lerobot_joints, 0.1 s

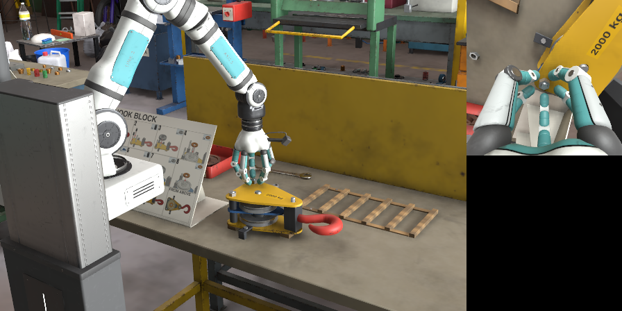R joints 20 24 119 0 36 -168, 485 -155 117, 0 0 -100, -85 53 0, 37, tips 0 -26 146, 25 -9 146, 16 21 147, -15 21 146, -25 -8 146. Torso joints 697. Base. Camera -907 -1144 833, 74 57 -35, 59 -80 -4
{"j1.pos": 20.3, "j2.pos": 24.0, "j3.pos": 119.4, "j4.pos": 0.4, "j5.pos": 36.5, "j6.pos": -168.3, "grip.pos": 23, "thumb_x.pos": 0.0, "thumb_y.pos": -26.0, "thumb_z.pos": 146.4, "index_x.pos": 24.5, "index_y.pos": -8.7, "index_z.pos": 146.4, "middle_x.pos": 15.6, "middle_y.pos": 21.5, "middle_z.pos": 146.6, "ring_x.pos": -15.2, "ring_y.pos": 21.4, "ring_z.pos": 146.4, "little_x.pos": -25.2, "little_y.pos": -8.0, "little_z.pos": 146.4, "t1.pos": 697.0, "forward.pos": 0.0, "left.pos": 0.0, "turn_left.pos": 0.0}

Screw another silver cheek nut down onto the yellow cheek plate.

{"j1.pos": 20.2, "j2.pos": 24.4, "j3.pos": 119.3, "j4.pos": 0.4, "j5.pos": 36.2, "j6.pos": -165.9, "grip.pos": 15, "thumb_x.pos": 0.0, "thumb_y.pos": -19.3, "thumb_z.pos": 146.4, "index_x.pos": 17.0, "index_y.pos": -5.2, "index_z.pos": 146.3, "middle_x.pos": 11.5, "middle_y.pos": 15.8, "middle_z.pos": 146.7, "ring_x.pos": -11.2, "ring_y.pos": 14.8, "ring_z.pos": 146.4, "little_x.pos": -17.5, "little_y.pos": -5.5, "little_z.pos": 146.4, "t1.pos": 697.0, "forward.pos": 0.0, "left.pos": 0.1, "turn_left.pos": 0.0}
